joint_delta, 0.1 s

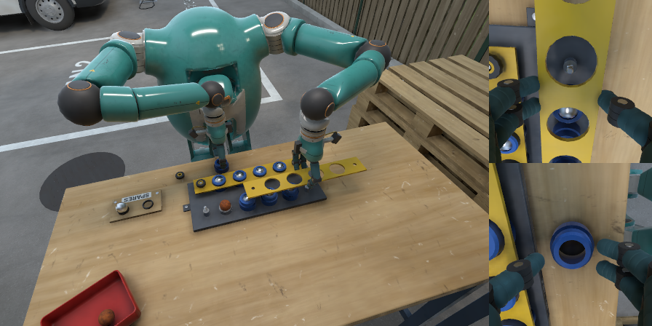R joints 99 39 -87 128 85 -77 -69, 282 -27 900, 0 -1 -100, -100 1 0, 49, tips 0 -34 145, 12 33 147, -12 33 147. L joints 82 60 -64 103 -92 92 61, 462 190 937, -2 1 -100, 100 1 -2, 52, tips 0 34 145, 12 -35 146, -12 -35 146. Torso joints 473. Base. Camera 924 -73 1493, -70 14 -70, 24 97 -5

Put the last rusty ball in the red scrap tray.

R519523526484545487461480t500508499i500493499m500493499 L500500500499500501500485t500471491i500525493m500525494 B500500500
